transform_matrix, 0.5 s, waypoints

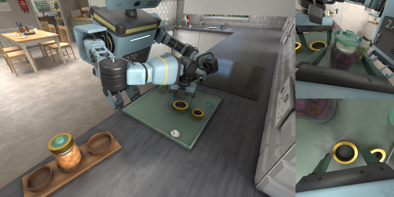R 500 -108 938, -1 1 -100, 96 29 -1, 90. L 434 29 994, -44 -86 -27, -89 45 1, 110. Base. Camera 742 -659 1381, -53 63 -57, 78 63 -2
right matrix: -0.292 0.956 -0.011 0.500 0.956 0.292 0.012 -0.108 0.015 -0.006 -1.000 0.938; gripper: 0.090
left matrix: -0.113 -0.891 -0.439 0.434 -0.241 0.453 -0.858 0.029 0.964 0.009 -0.266 0.994; gripper: 0.110
base: 0.000 0.000 0.000

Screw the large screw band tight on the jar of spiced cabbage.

right matrix: -0.289 0.957 -0.011 0.500 0.957 0.289 0.012 -0.108 0.015 -0.007 -1.000 0.938
left matrix: -0.112 -0.892 -0.438 0.420 -0.241 0.452 -0.859 0.001 0.964 0.009 -0.266 0.986
